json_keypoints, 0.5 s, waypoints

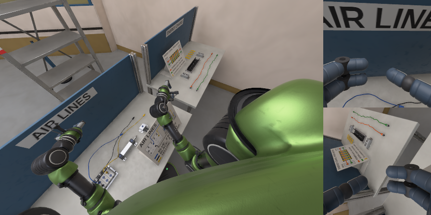R 518 -306 399, 45 -68 -57, -69 14 -71, 24, tips 0 -21 129, 12 20 130, -12 20 131. L 508 311 399, 74 34 -57, 42 -91 0, 24, tips 0 21 129, 12 -20 130, -12 -20 130. Base. Camera 98 -29 949, 49 -24 -84, -44 -90 0
{"right": {"points": [464.0, -224.4, 468.2, 533.4, -309.4, 414.9, 503.1, -303.3, 383.7], "thumb": [0.0, -21.0, 129.1], "index": [11.5, 19.9, 130.4], "middle": [-11.5, 20.0, 131.0]}, "left": {"points": [418.4, 269.7, 468.3, 516.9, 291.0, 399.6, 498.5, 330.6, 399.4], "thumb": [0.0, 20.7, 129.0], "index": [11.5, -20.0, 130.2], "middle": [-11.5, -20.0, 130.2]}, "base": [0.0, 0.0, 0.000]}

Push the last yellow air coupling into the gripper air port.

{"right": {"points": [463.4, -226.5, 468.3, 532.2, -311.5, 414.4, 502.3, -305.5, 383.9], "thumb": [0.0, -20.8, 129.0], "index": [11.5, 20.0, 130.3], "middle": [-11.5, 20.1, 130.9]}, "left": {"points": [417.2, 267.6, 469.3, 515.8, 288.6, 400.6, 497.4, 328.6, 400.5], "thumb": [0.0, 21.0, 129.1], "index": [11.5, -20.3, 130.3], "middle": [-11.5, -20.3, 130.3]}, "base": [36.5, -20.6, -0.197]}
